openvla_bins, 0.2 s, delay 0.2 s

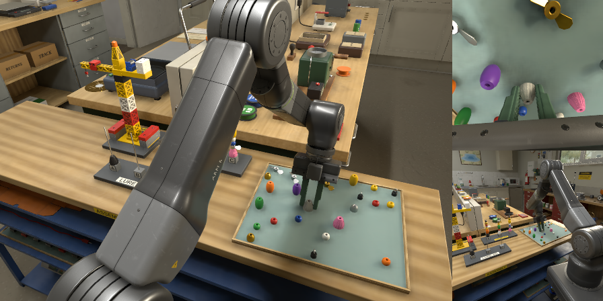R 214 134 841, -11 95 29, 92 21 -34, 23. Base. Camera 624, -3 -82 -58

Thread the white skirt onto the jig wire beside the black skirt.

111 111 122 128 128 128 44 128 128 128
